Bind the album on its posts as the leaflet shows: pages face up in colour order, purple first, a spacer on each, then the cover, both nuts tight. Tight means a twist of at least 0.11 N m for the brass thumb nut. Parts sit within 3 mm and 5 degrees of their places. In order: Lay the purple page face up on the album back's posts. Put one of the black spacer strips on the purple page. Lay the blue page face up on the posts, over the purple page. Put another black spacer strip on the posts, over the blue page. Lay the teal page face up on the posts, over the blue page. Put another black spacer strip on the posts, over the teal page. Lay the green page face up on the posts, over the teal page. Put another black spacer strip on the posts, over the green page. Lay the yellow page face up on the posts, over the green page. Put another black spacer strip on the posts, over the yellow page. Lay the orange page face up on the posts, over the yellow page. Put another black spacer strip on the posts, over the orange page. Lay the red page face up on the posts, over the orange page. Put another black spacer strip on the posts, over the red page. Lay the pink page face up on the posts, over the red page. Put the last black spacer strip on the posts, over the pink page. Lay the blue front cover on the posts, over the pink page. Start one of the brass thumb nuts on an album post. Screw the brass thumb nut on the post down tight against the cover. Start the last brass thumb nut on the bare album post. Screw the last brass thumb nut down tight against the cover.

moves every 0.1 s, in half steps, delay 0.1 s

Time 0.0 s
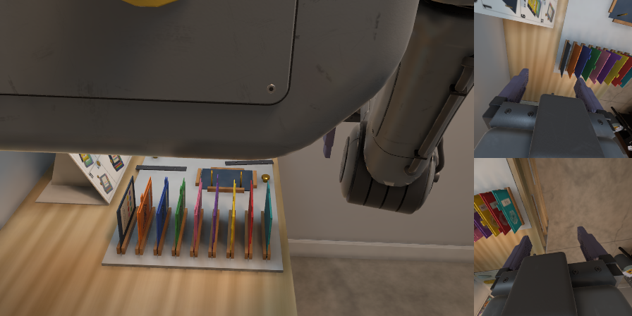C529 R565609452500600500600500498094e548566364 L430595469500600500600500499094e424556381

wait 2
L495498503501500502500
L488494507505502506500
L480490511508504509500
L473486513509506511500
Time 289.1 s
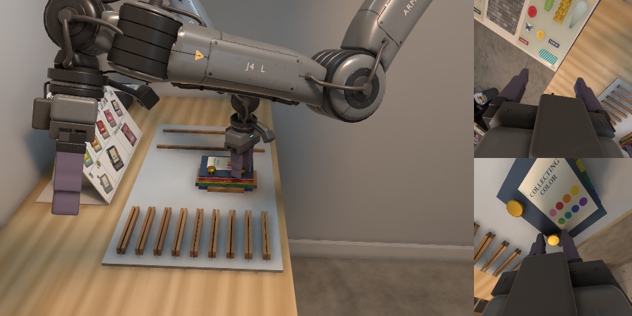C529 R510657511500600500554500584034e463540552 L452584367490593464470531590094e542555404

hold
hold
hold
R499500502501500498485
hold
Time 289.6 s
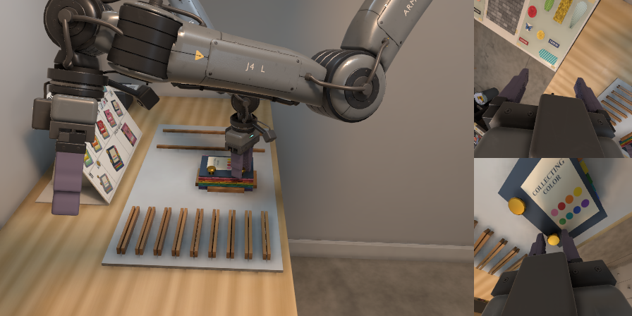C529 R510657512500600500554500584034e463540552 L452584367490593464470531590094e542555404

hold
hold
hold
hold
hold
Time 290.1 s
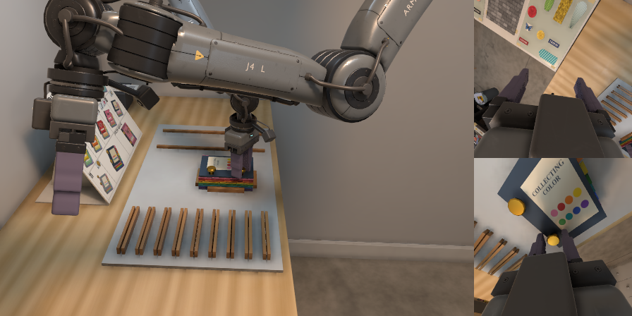C529 R510657512500600500554499584034e463540552 L452584367490593464470531590094e542555404

hold
R501500498500500500492
hold
R501500498500506500500
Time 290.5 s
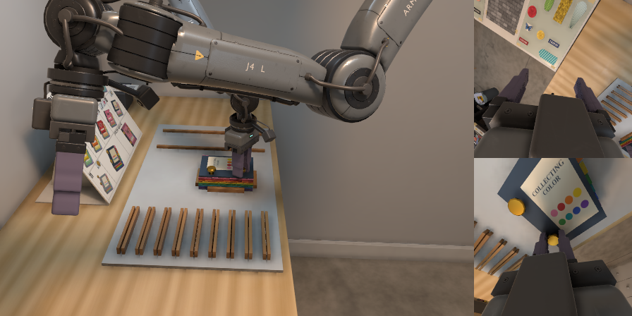C529 R510657512500600501554499584023e463540552 L452584367490593464470531590094e542555404

R501500498500544500504
R501500498500590500500
R500500500499612502500
R500500500500614500500
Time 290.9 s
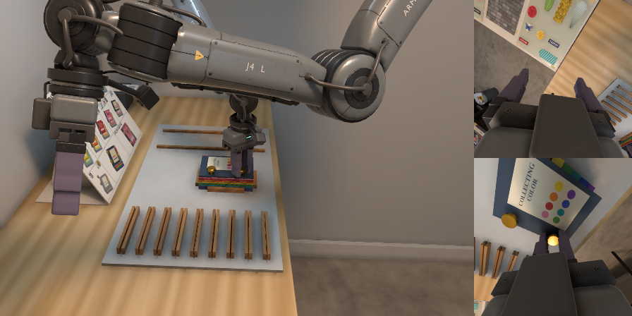C529 R510657512500600500591500542023e467544561 L452584367489593465470531590094e542555404

R500500500500616500500
R501500498500616500500
R501500498500616500500
R501500498500614500500
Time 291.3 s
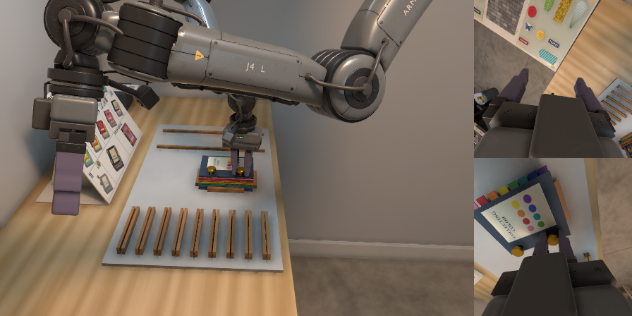C529 R510657512501600500594500467023e473548569 L452584367489593465470531590094e542555404

R500500500500614500500
R500500500500616500500
R501500498500616500500
R501500498500616500500
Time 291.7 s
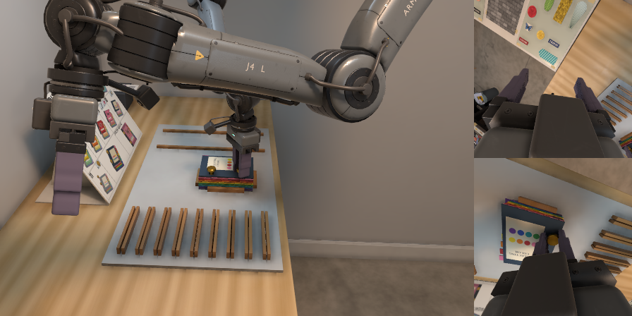C529 R510657512500600500535500406023e483553578 L452584367490593464470531590094e542555404

R501500498500616500500
R500500500500616500500
R500500500500614500500
R501500498500614500500
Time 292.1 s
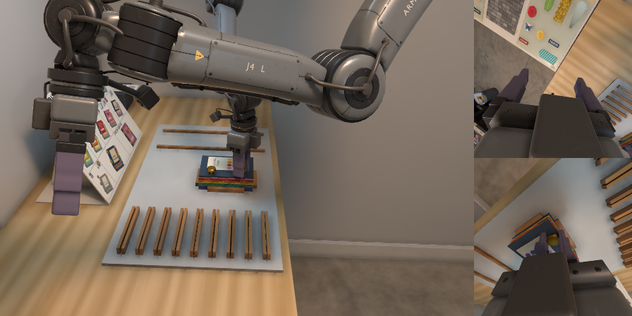C529 R510657512500600500441500419023e498558586 L452584367490593464470531590094e542555404

R501500498500616500500
R501500498500616500500
R501500498500616500500
R501500498500614500500
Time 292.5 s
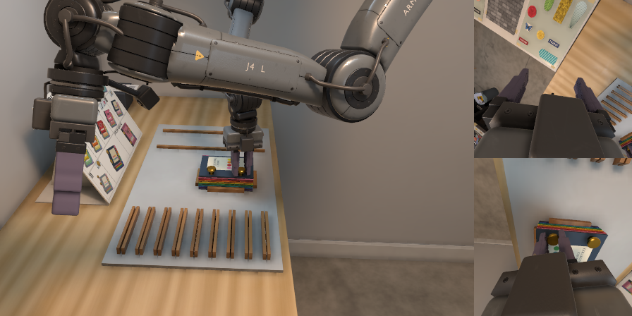C529 R510657512499600500400499495023e514562590 L452584367490593465470531590094e542555404

R501500498500614500500
R501500498500614500500
R501500498498614499500
R501500498498616499500
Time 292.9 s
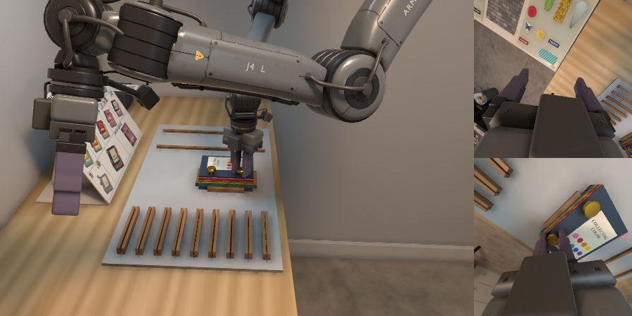C529 R510657512500600500432499574023e533563589 L452584367490593464470531590094e542555404

R501502498500616500500
R500502500498614499500
R500502500498614499500e567502472
R500502500500614500500
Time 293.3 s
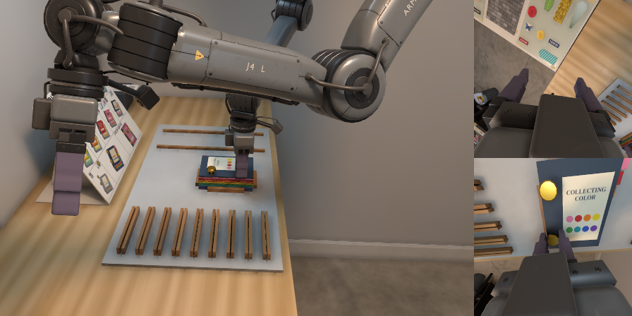C529 R510657512500600500514500599023e549564585 L452584367490593464470531590094e542555404

R500502500500614500500
R500502500500614500500
R500502500498614499500
R500502500498612499500e556496440
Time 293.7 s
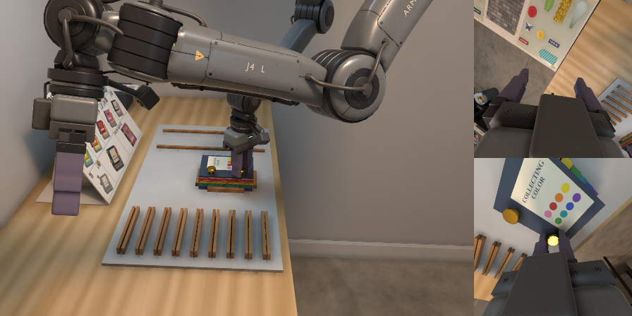C529 R510657512500600500579500562023e559564578 L452584367490593464470531590094e542555404

R500502500500586500500
R500502500500556500500
R501500496500536500500
R501500496502528501500
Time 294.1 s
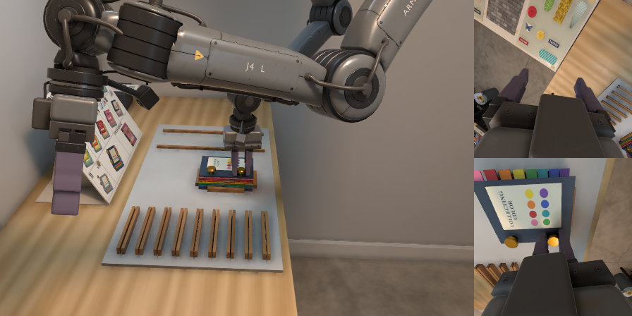C529 R510657512501600500600499506024e569563566 L452584367489593464470531590094e542555404

R499500496500516500500
hold
hold
hold
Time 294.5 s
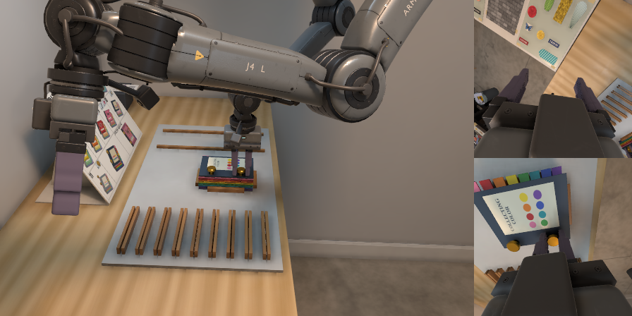C529 R510657512501600500600499499024e570563564 L452584367490593464470531590094e542555404

R499500498500506500500
R499500498500514500500
R501500498500526500500
R501500498499534502500
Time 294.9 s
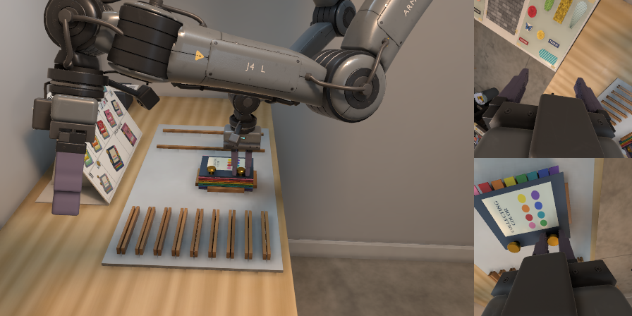C529 R510657512501600500599499489024e571563562 L452584367490593464470531590094e542555404

R500500500500534500500
R500500500500528500500
R500500500500518500500
hold
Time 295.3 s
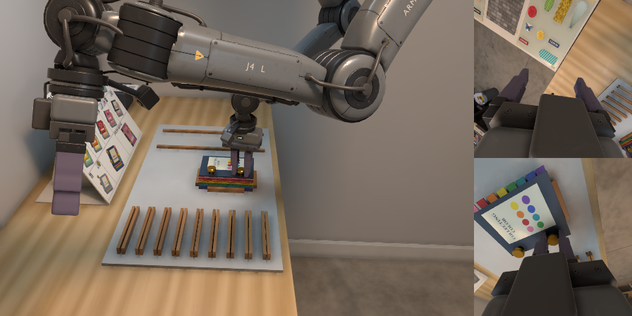C529 R510657512500600500596500470024e574562557 L452584367490593464470531590094e542555404

hold
R500500500500512500500
R500500500500524500500
R500500500500524500500e503500490
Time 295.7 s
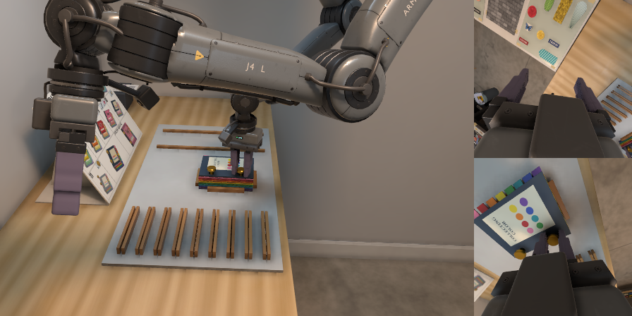C529 R510657512500600500593500465024e574562556 L452584367490593464470531590094e542555404

R500500500500520500500
R500500500500512500500
R500500500e497500503
hold
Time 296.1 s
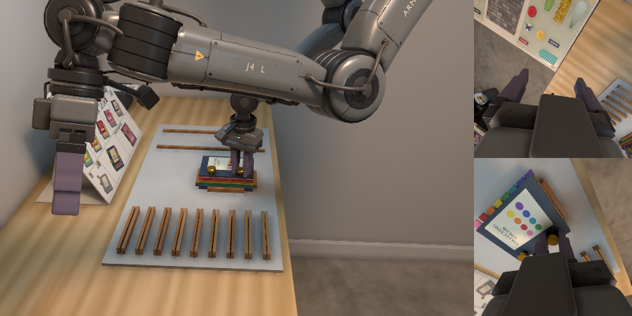C529 R510657512500600500589500454024e575562555 L452584367489593464470531590094e542555404

hold
R500500500500502500536
hold
hold
hold
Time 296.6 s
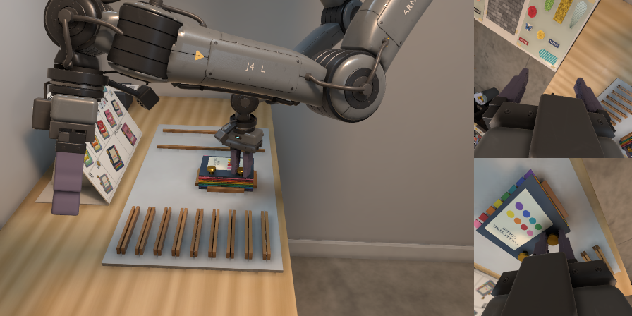C529 R510657512500600500589500454031e575561555 L452584367490593464470531590094e542555404

hold
hold
hold
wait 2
R500490500
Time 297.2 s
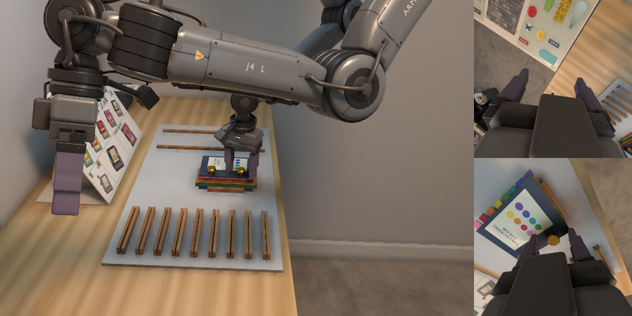C529 R510657512500600500589500454060e575561555 L452584367490593464470531590094e542555404

R499476502500498500500
R498454506500484500500
R498434512500468500500
R501430525500446500500
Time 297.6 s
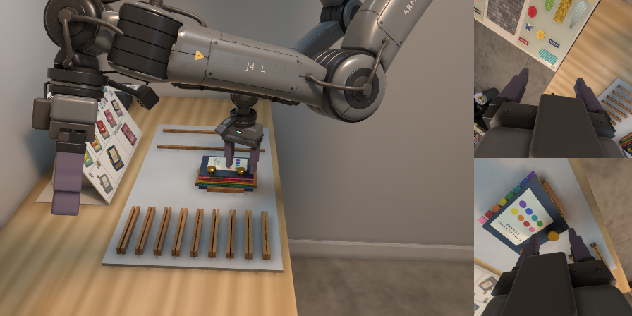C529 R510650512500600500592500461060e573561564 L452584367490593464470531590094e542555404

R502436534500424500500
R502450540500414500500
R501462544501410498500
R503472545501410498500
